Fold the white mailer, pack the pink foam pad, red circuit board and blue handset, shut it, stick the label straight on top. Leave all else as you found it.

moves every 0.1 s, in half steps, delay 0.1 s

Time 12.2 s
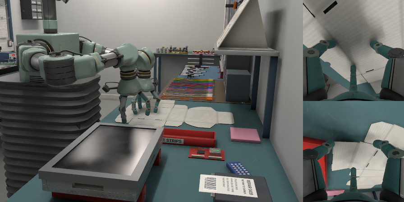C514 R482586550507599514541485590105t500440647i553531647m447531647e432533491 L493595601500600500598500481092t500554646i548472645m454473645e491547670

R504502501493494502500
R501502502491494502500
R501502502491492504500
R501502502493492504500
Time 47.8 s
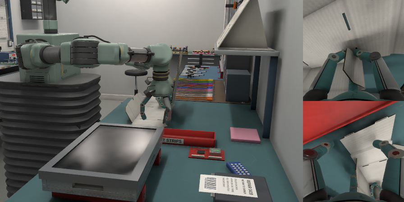C514 R509586544501600505454496589105t500439647i552530646m447529647e448522506 L518595619507599490496510599000t500507645i504493646m494494646e489549689

R443496540491500504500m500502500
R461496558493500502500
R477498568
R497500572
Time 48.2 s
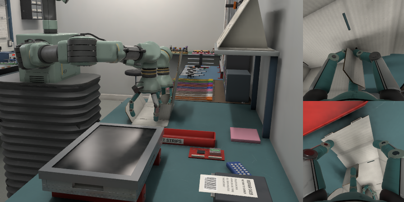C514 R499585552501600500454500589106t500439647i552530646m447530647e446521504 L518595619507599490496510599000t500507645i504493646m494494646e489549689

R514502570m500502500
R529500560
R541500547
R550504537
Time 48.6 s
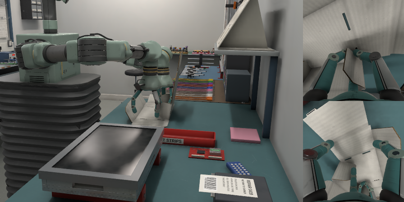C514 R501585564500600500454500589106t500439647i552530646m447531647e453521512 L518595619507599490496510599000t500507645i504493646m494494646e489549689

R558510531
R535488516
R496450499
R463418475500504500500m499500500
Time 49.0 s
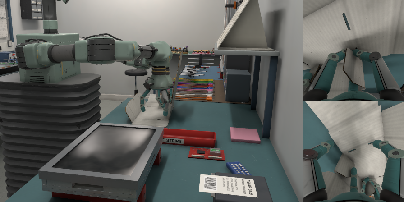C514 R509585569500600500454500589106t500439647i552530646m448532647e459521521 L518595619507599490496511599000t500507645i504493646m494494646e489549689

R448410456500506500500
R427432455496484499500m499499500
R403466469493452496500
R386488485489432495500
